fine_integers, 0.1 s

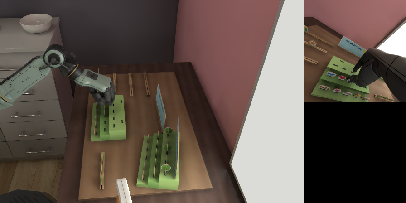R 457 -321 103, 9 -10 -99, 50 -86 13, 4, tips 19 40 149, 21 74 150, 8 52 85, -13 48 77. Base. Camera -143 -947 797, 65 43 -63, 58 -82 3
45664,-32059,10316,29144,7868,952,354,1944,4041,14862,2093,7390,15007,790,5220,8514,-1347,4821,7697,0,0,0

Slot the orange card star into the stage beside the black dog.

50230,-31009,11262,29158,7871,928,288,1971,4082,14862,2095,7248,15003,790,5241,8789,-1349,4824,7860,3,1,5
